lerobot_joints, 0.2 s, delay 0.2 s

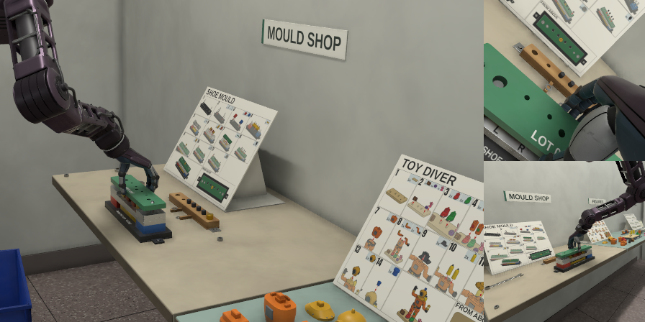R joints -25 44 -23 116 -11 -52 67, 297 -251 86, 1 0 -100, 97 -24 1, 51, tips 12 7 105, 17 71 105, 3 71 106, -11 71 102, -23 68 92. Torso joints 853. Base. Camera -592 -1534 594, 67 69 -27, 72 -69 4
{"j1.pos": -25.5, "j2.pos": 44.3, "j3.pos": -23.2, "j4.pos": 115.7, "j5.pos": -10.7, "j6.pos": -51.8, "j7.pos": 67.1, "grip.pos": 63, "thumb_x.pos": 12.3, "thumb_y.pos": 7.5, "thumb_z.pos": 104.6, "index_x.pos": 17.2, "index_y.pos": 70.8, "index_z.pos": 105.5, "middle_x.pos": 3.3, "middle_y.pos": 70.9, "middle_z.pos": 105.5, "ring_x.pos": -10.8, "ring_y.pos": 71.1, "ring_z.pos": 102.2, "little_x.pos": -23.4, "little_y.pos": 67.6, "little_z.pos": 91.9, "t1.pos": 853.0, "forward.pos": 0.0, "left.pos": 0.0, "turn_left.pos": 0.0}

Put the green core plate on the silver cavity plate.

{"j1.pos": -25.8, "j2.pos": 44.1, "j3.pos": -23.2, "j4.pos": 115.1, "j5.pos": -11.1, "j6.pos": -51.2, "j7.pos": 67.2, "grip.pos": 45, "thumb_x.pos": 12.5, "thumb_y.pos": 30.0, "thumb_z.pos": 101.5, "index_x.pos": 16.8, "index_y.pos": 58.3, "index_z.pos": 104.5, "middle_x.pos": 3.5, "middle_y.pos": 63.2, "middle_z.pos": 104.4, "ring_x.pos": -10.6, "ring_y.pos": 68.2, "ring_z.pos": 102.0, "little_x.pos": -23.3, "little_y.pos": 67.5, "little_z.pos": 91.9, "t1.pos": 853.1, "forward.pos": 0.0, "left.pos": -0.1, "turn_left.pos": 0.0}
